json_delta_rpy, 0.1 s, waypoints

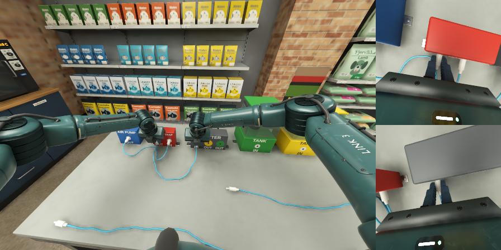R 588 -118 52, 40 -8 -91, -21 -98 0, 13. L 632 85 54, 41 -9 -91, -23 -97 -1, 13. Base. Camera 115 -11 497, 82 -11 -56, -13 -99 0

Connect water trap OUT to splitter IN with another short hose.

{"right": {"position": {"x": -1.5, "y": 0.0, "z": 0.0}, "rotation": {"roll": 0.0, "pitch": 0.0, "yaw": 0.5}, "grip": 0.00}, "left": {"position": {"x": -1.5, "y": 0.1, "z": -0.1}, "rotation": {"roll": -0.2, "pitch": -0.7, "yaw": -0.1}, "grip": 0.00}, "base": {"forward": -0.5, "left": 0.0, "turn_left": 0.0}}
